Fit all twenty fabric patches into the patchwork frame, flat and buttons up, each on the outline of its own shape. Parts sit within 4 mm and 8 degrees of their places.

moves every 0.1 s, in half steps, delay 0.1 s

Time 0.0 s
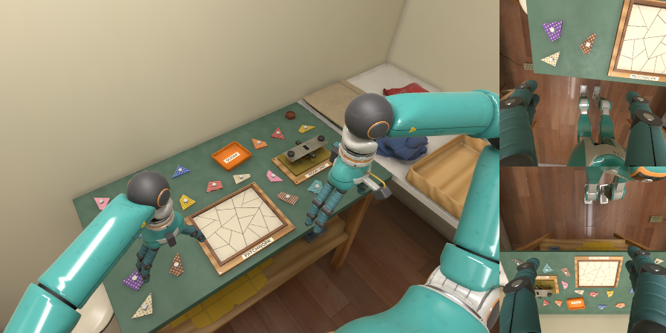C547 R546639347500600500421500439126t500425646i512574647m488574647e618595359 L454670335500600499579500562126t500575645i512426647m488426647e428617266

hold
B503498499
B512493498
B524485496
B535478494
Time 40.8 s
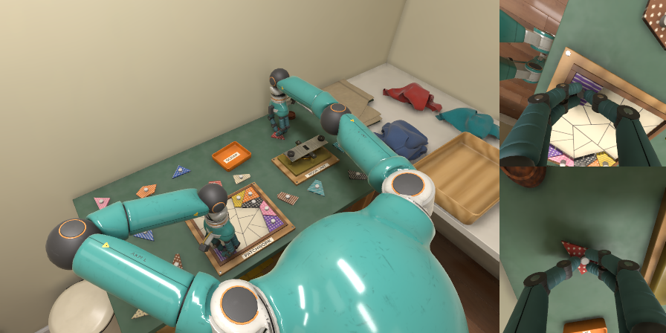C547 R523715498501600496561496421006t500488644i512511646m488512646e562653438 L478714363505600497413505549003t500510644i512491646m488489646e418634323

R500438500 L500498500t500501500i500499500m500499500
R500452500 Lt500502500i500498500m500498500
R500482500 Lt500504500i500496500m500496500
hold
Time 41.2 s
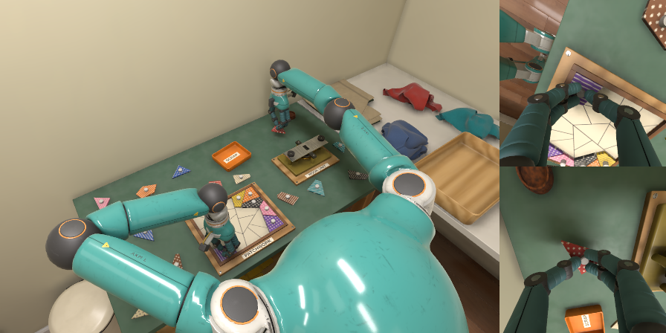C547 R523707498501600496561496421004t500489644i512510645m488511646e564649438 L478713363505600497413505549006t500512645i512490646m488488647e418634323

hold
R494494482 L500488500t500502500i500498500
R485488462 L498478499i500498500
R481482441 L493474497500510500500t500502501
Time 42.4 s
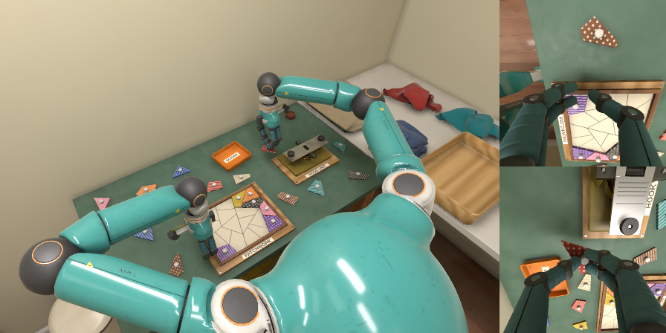C547 R512695454502600497562496421004t500489644i512510645m488511646e584642442 L465705359503600495456506590016t500517646i512484647m488484647e415630309

R474516376e483500499 L453498488500564500500
R479524377 L455502486500564500500
R480526376 L453504488500564500500
R483530375498498499500 L458506489500558500500
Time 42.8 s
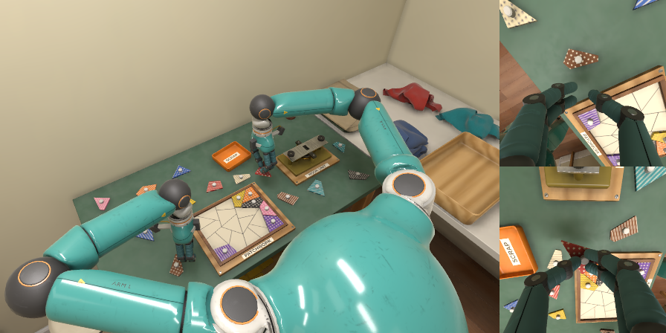C547 R508697430502600496562496422004t500489644i512510645m488511646e580643442 L456704357501600494496506600016t500517646i512484647m488484647e413630300

R486528378 L464506491502548501500
R488524387 L472508493502536501500
R491522400 L481510495500526500500
R493524432499498502500 L490508497500514500500
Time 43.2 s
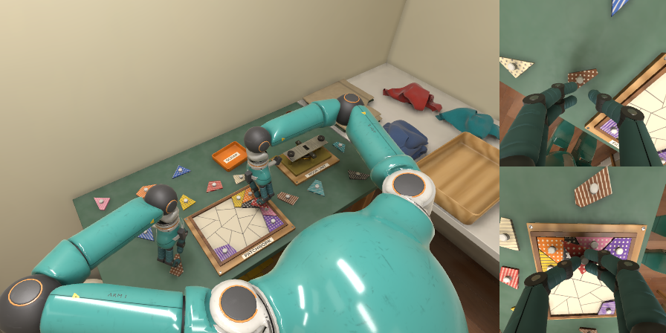C547 R505703403503600496563495423004t500489644i512510645m488511646e569646440 L447706355499600495536505593016t500517646i512484647m488484647e413631293

R497532472
R501526496
R502512501
hold
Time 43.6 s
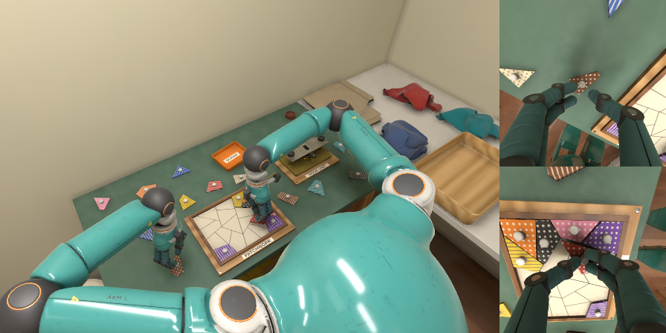C547 R505710391503600495564495423004t500489644i512510645m488511646e563650438 L445707354498600495544505590016t500517646i512484647m488484647e413632292

Rt500504499
hold
Rm500496499 L500514500e501500506
R499502502i500497500 L500534500e500504510
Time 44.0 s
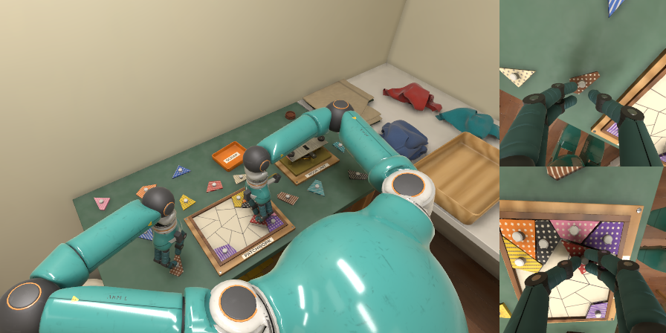C547 R505710391503600495564495423004t500489644i512510645m488511646e564651438 L445707354498600495544505590016t500517646i512484647m488484647e413632292

R499506502 L500542500
R500510500t500504498 L500540500t500498500i500502500m500501500
R500508500 L500528500t500494500i500506500m500505500
R500508500 L500518500
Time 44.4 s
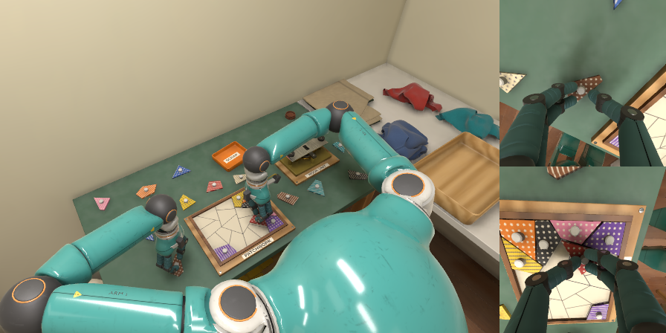C547 R504711392503600495564495423004t500489644i512510646m488510646e564651438 L445715354498600495544505590016t500517646i512484647m488484647e412634295

R503506500 L500508500t500498500i500502500m500502500
R503506500 Lt500497499i500503499m500502499
Lt500494497i500506497m500505498
R500500500i500496499
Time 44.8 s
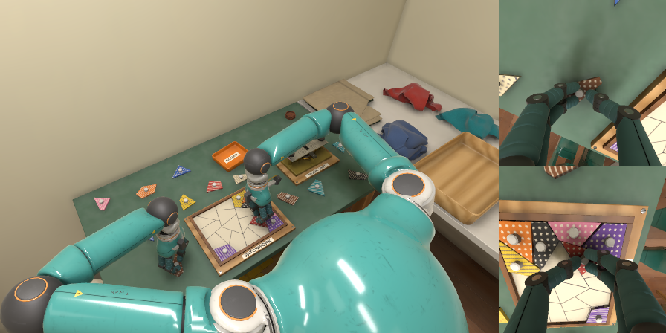C547 R505712391503600495564495423004t500489644i512510646m488510646e564652438 L445716354498600496544505590009t500513646i512487647m488487647e412635295

R500498500t500502499i500498499m500498499 L498484499t500495498i500506498
Rt500499500i500501500m500501500 L498448499
R500498500t500498500i500502500m500502500 L500442500i500504499
R500498500t500497500i500503500m500503500 L501472498
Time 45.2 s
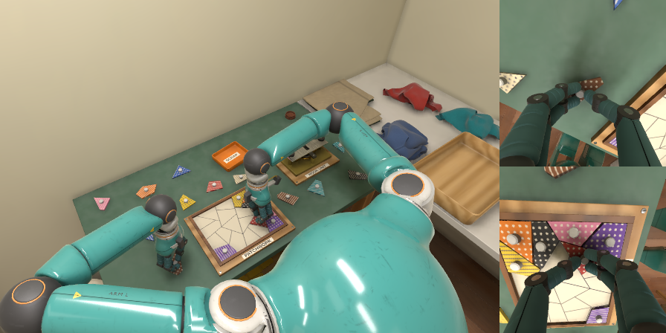C547 R505712391503600495564495423005t500489644i512510646m488511646e564652438 L445712354498600495544505590004t500510644i512490646m488489646e413633293

Ri500503500m500503500
L500500500
Rt500498500i500503500m500502500
R500488500t500498501m500502500 L506498502500498500500
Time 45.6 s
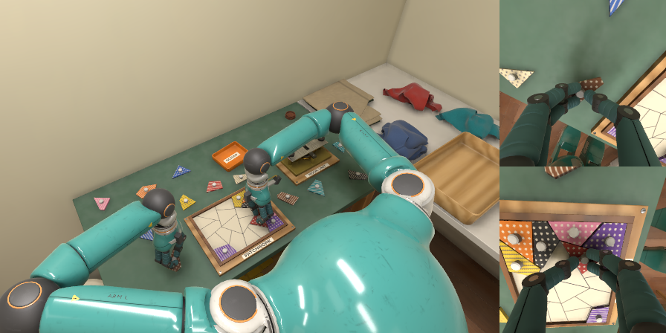C547 R505712392503600495564495423010t500486644i512513646m488514646e564652438 L445708354498600495544505590004t500510644i512489646m488489646e413631293

R500470500t500498501e500476500 L513494506500494500500
R523466513500510500500e523472506 L526490513500488500500
R557476531500522500500e569478517 L540488520500482500500
R584484545500532500500t500499500 L555490527500474500500
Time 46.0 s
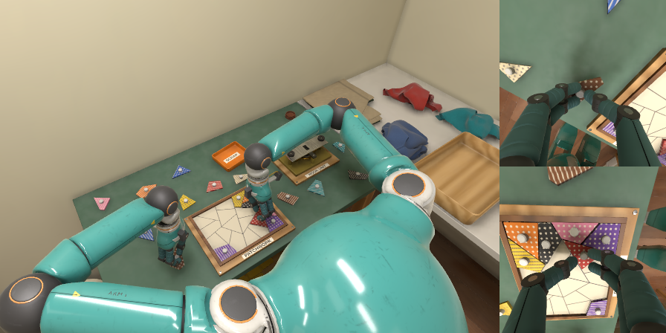C547 R507707393503600495561495421014t500484645i512515646m488516646e566648439 L448707355498600495539505592004t500510644i512489646m488489646e413631296

R596486553500538500500 L568490534500468500500
R602492555498538499500 L573494536500466500500
R602494555500538500500 L575494538500464500500e520496586
R604494556500540500500 L578496537500462500500e524492584
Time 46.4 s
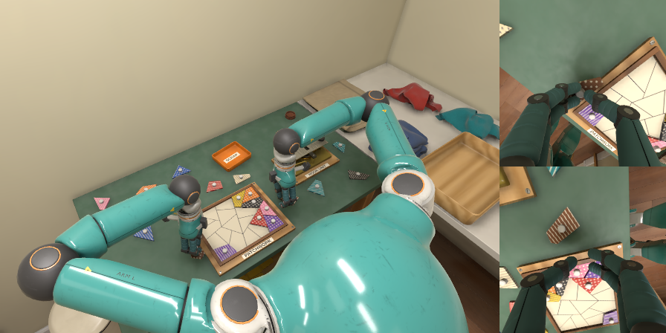C547 R526704404501600495539495408015t500483645i512515646m488516646e592644442 L462705362499600495518505598004t500510644i512489646m488489646e414631310

R604494556500540500500e634464462 L576498536500464500500
R604498556500540500500e629458445 L575500538498464499500
R602498555500538500500e620460435 L575500538501462498500
R607500556500538497500e609460426 L576504536501462498500
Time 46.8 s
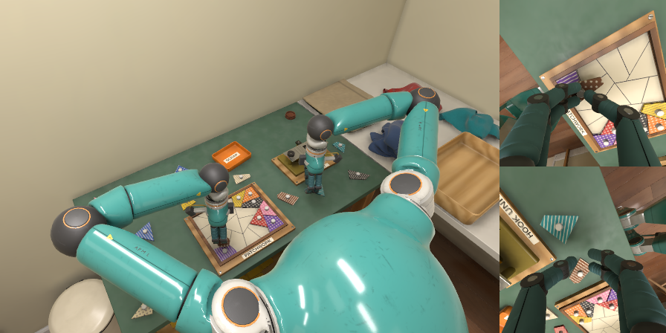C547 R546703414499600495513495401015t500483645i512515646m488516646e622637434 L476704370500600494494506600004t500510644i512489646m488489646e421630329

R605498557501540498500 L576502536500464500500
R604502556500540500500 L573508534498466499500
R605504555500540500500 L566508533501468498500
R599506552501536498500 L549514525501474498500
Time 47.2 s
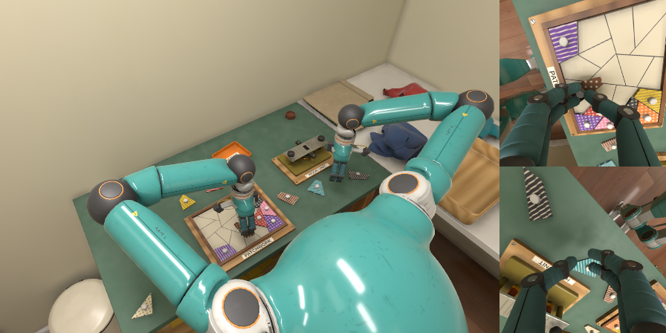C547 R571704428497600495479494402015t500483645i512515646m488516646e644628417 L495705379502600494464506593004t500510644i512489646m488489646e431631346

R592506549501534498500 L533520516500484500500
R577508539500528500500 L518522510500492500500
R554510526500520500500 L507520503
R529508516501512498500 L500514500
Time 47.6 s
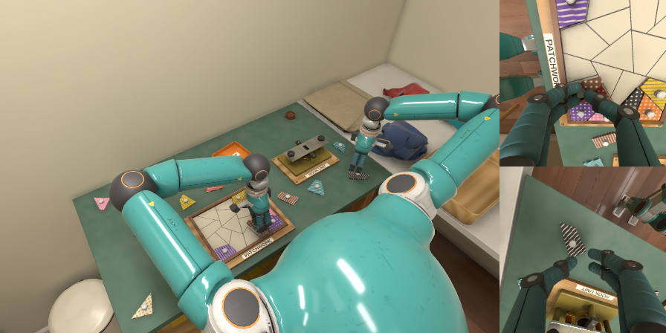C547 R590705439495600495455494411015t500483645i512515646m488516646e652621404 L503709383502600494451506587004t500510644i512489646m488489646e438633353

L497506500
hold
hold
R500504500 L500500500500498500500
